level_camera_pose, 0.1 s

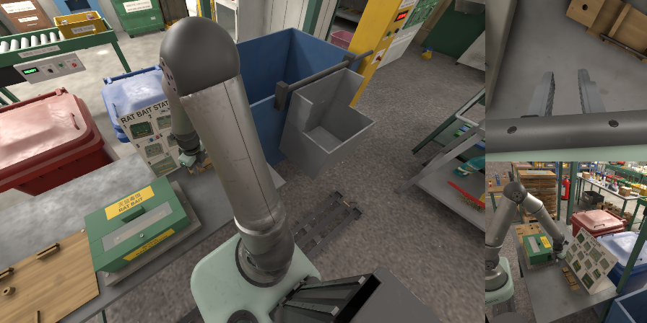R -184 625 425, 0 100 0, 42 0 91, 27. Base. Camera 722, 0 80 59, 100 0 0
R454656356500600500542500591027 B500500500

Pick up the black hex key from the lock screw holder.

R458660365500600500505500600027
